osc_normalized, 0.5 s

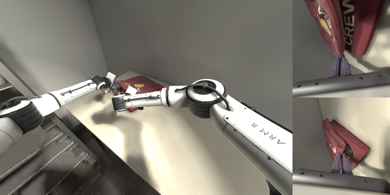R 653 88 128, 82 -8 -56, -45 52 -73, 7. L 809 223 126, 82 -15 -55, -42 49 -77, 7. Base. Head 0 42. Camera 154 0 561, 74 0 -67, 0 -100 0

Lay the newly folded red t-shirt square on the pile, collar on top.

[-0.098, 0.114, -0.227, 0.053, 0.041, -0.006, 0.90, -0.100, 0.114, -0.221, 0.118, 0.127, -0.026, 0.92, 0.000, 0.000, 0.000, 0.000, 0.000]
